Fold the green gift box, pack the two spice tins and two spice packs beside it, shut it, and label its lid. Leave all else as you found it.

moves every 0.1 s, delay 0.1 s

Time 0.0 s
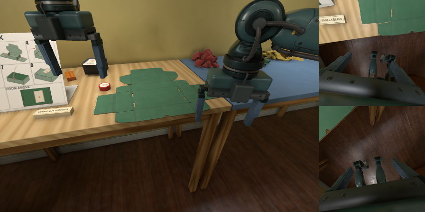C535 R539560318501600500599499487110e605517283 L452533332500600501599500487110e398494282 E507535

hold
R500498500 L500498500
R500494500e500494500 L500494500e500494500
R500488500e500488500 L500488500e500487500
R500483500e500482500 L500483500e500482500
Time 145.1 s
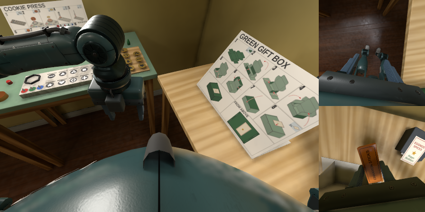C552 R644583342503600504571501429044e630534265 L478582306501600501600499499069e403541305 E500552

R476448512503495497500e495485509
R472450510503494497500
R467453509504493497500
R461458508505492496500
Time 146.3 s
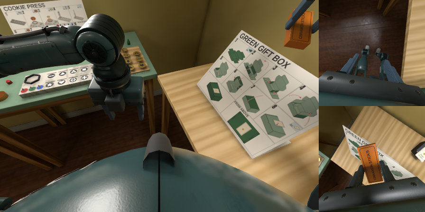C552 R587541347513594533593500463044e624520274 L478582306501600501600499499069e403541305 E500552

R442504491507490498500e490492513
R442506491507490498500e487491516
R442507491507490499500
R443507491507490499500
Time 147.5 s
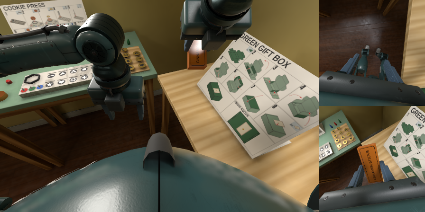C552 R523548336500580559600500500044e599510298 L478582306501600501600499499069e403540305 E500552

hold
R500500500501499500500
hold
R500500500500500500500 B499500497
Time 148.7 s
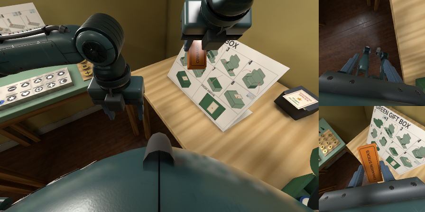C552 R523548336499580560600500500044e597511302 L478582306501600501600499499069e401540303 E500552

B474498427
B476499430
B478499436
B481499444
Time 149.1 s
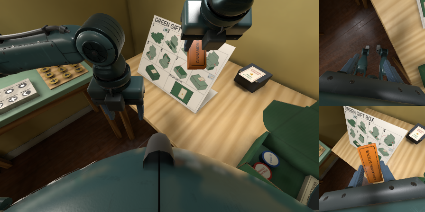C551 R523548336499580560600501500044e597511302 L478581306501600501600499499069e401540304 E500552

B484498454
B488499466
B493499480
B497499491
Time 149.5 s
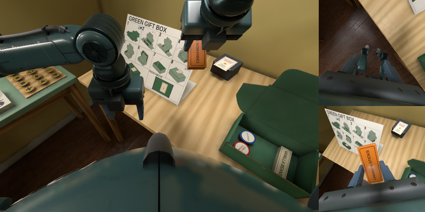C551 R523548336499580560600501500044e598511299 L478581306501600501600499499069e402540305 E500552

B498498491
B496496481
B492493467
R502499499 B488489454
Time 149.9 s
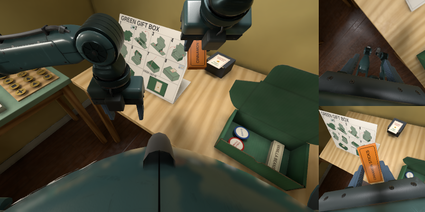C552 R523548336500580560600500500044e598510299 L478582306501600501600499499069e402540304 E500552

B484487444
B482486436
B481485430
B481484427
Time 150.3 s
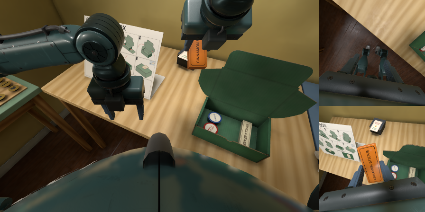C552 R524548336499580560600500500044e596511302 L478582306501600501600499499069e400540303 E500552

B480484426
B480485428
B482486433
B484487440
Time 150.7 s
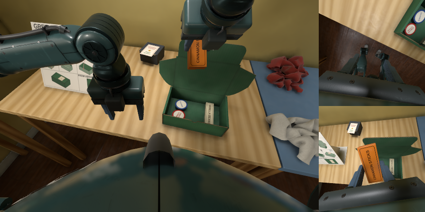C552 R523548336499580560600501500044e596511302 L478582306501600501600499499069e400540303 E500552

B487489449
B490491459
B493494471
B496497485
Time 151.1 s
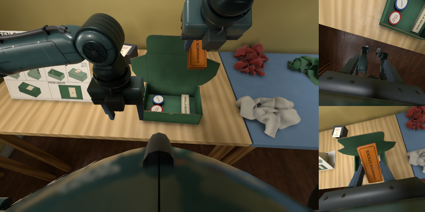C551 R523548336499580560600501500044e598511300 L478582306501600501600499499069e402540304 E500552

hold
hold
hold
hold
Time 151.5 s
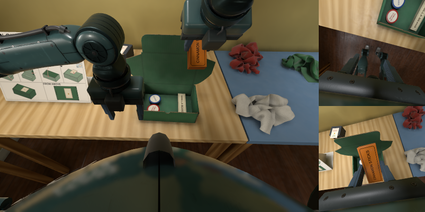C552 R524548336500580560600500500044e599511298 L478582306501600501600499499069e403540305 E500552

hold
R499514503495501500500 L496497515503508500500
R498530507489501500500 L493493532505518499500
R496546506483501500500 L489489546507526498500
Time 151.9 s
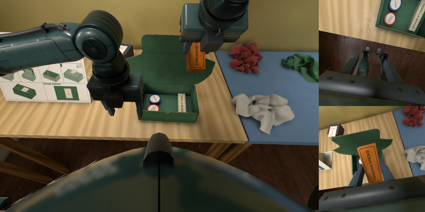C551 R523552337500583556600500499044e599512299 L477581311501600504600499490069e403540305 E500552

R495555503479502500500 L487486554510532497500
R491558504478502501500e485526515 L487484555510535495500
R487557508479502501500 L487484553509535494500
R485554516482502501500 L487485552509535492500
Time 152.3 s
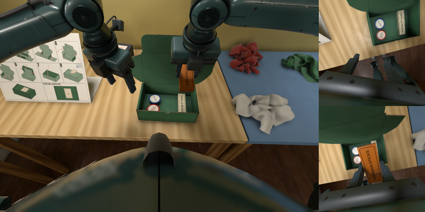C552 R520576339501596527600500497044e594522305 L472574333512598514584498445069e397539301 E500552

R483552522484502501500 L489486550509536491500
R483549526486502501500 L490488548507536491500
R485548525489501501500 L492492547506535490500
R490547517494500501500e475523507 L495496545505534490500
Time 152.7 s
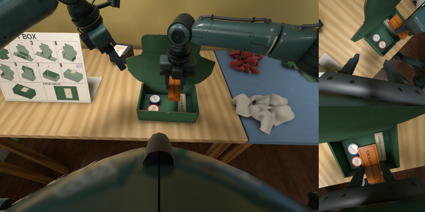C552 R513599349500600503600500494044e582536312 L467568355532594513544497410069e395540300 E500552

R496545508 L496499542503533490500e527499518
R499544503 L498502536502529491500
R501545501 L499504530501523493500
R500538501500500500500 L500504518501514496500
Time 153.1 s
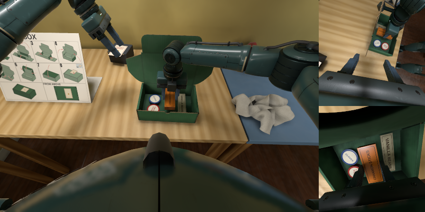C552 R511620352500600499600500494044e574546313 L465568373549587498499498400069e406541307 E500552

R500526501
R500514499 L501500500501501500500
hold
R500504499 L501501501
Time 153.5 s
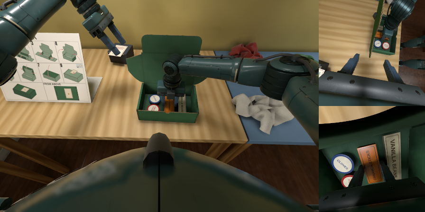C551 R511629353500600500600500494044e572553313 L465569376551586494490499400069e413540310 E500552

hold
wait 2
R500503499499500500513
R500501499
R500493499
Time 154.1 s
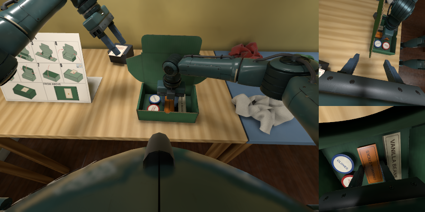C551 R511629352500600500600500494044e572553313 L465569376550586494491499400069e413540310 E500552

R500479500
R500463500
R500452500e506473503
R500445500500499499500
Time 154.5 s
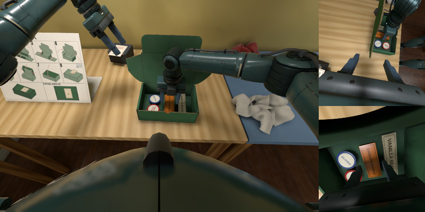C552 R511620352500600499600500494057e574549313 L465569376550586494491499400069e413540310 E500552

R500443499500497498500
R501441500500494496500
R503440501500491493500e491464501
R502439502500488491500
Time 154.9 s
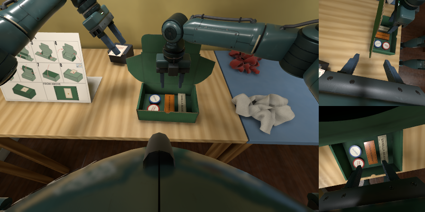C552 R511595352503600500600497499057e575535314 L465569376550586494491499400069e413540310 E500552

R501438504501486490500
R501439508501485489500
R501440511502483488500e473460494
R501441515504480486500e470453488
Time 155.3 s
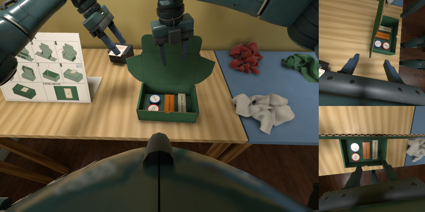C552 R512568354518598503597482518057e567520313 L465569376550586494491499400069e413540310 E500552

R501443519507478484500e469455484
R501450524509474483500e473467485
R501458528511472483500e482477488
R502471530514471483500
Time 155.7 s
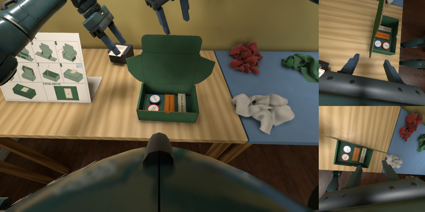C551 R513543363536591521578458546057e554502307 L465569376550586494491499400069e413540310 E500552

R503483529516470484500
R505496527517470486500 L500500500
R507504526519470489500
R509513523520471491500
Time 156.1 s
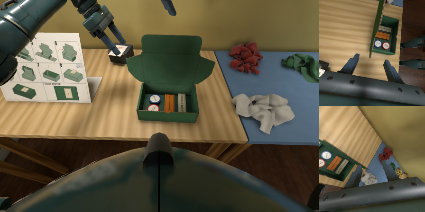C552 R514535375538573557540431560057e558497305 L465569376550586494491499400069e413540310 E500552

R510519519520472493500
R509521513517476495500
R507518508513481497500
R503510504508489499500
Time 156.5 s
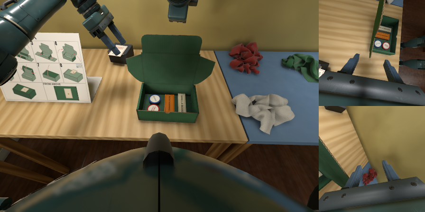C552 R518542384515548586508412548057e577500304 L465569376550586494491499400069e413540310 E500552

hold
R499501500
hold
R501501500500500500483 L500500499500500500471
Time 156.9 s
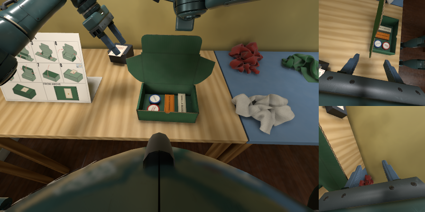C552 R518545385506542591503409542057e582503304 L465569376550586494491499400069e413540310 E500552

R501508496 L501501495503499500500
R501516491500501500500 L501501491506498499500
R500517485 L500501492505498499500
R500513480502501500500
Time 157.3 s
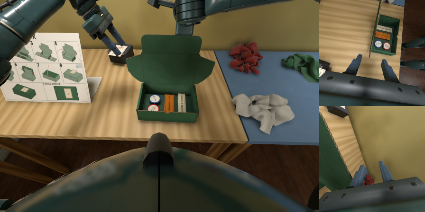C552 R519548383507542590503409542040e582504304 L466569374551586499492503400051e408542308 E500552

R500507476506501500500
R499503475511500499500
R499503478514500498500e493502503
R499504482516501498500e490505506
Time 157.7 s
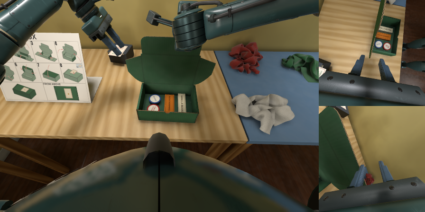C552 R518551373507533594503406533039e583505304 L466569373551586501493505400040e407543307 E500552

R500507486516501499500e488509508
R500513487515500499500
R499521485510500499500
R499530484504500499500
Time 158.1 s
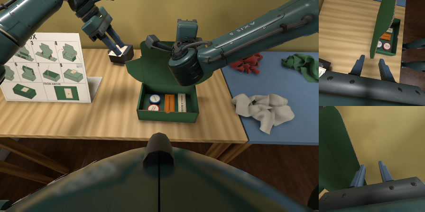C551 R518552366508507599501400507037e578508308 L466569373551586501493505400040e407543307 E500552

R499536485
R500537486
R500530489e490517507
R500529494e488517506
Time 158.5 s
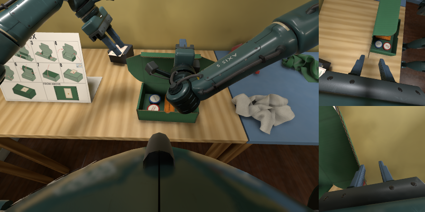C552 R517562357508503600501400503039e574516311 L466569373551586501493505400040e407543306 E500552

R501529503
R501526507
R501516496
R503506482497499500500
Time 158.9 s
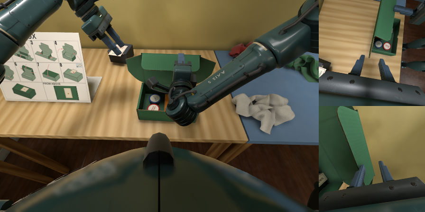C552 R517573357508503600501400503039e570523313 L466569373551586501493505400040e407542307 E500552

R520499479487497504500e533483490
R539496484476494508500e569467472
R548495488471492510500e591463450
R547495490470491510500e590470432
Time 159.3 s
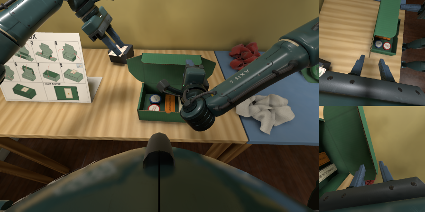C552 R526574350502522598506403522040e585518308 L466569373551586501493505400040e407543307 E500552

R539495493472491510500
R532495497476492509500
R528496499478493508500
R523497503479494508500e520499465
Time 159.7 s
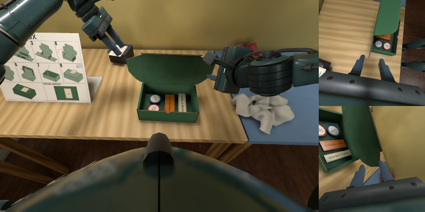C551 R544572347485558580513421560040e617509279 L466569373551586501493505400040e407543307 E500552

R517498509480494508500e510504483
R513500514480494507500e504507498
R511500517480494507500e501511508
R509501521478493508500e495516521
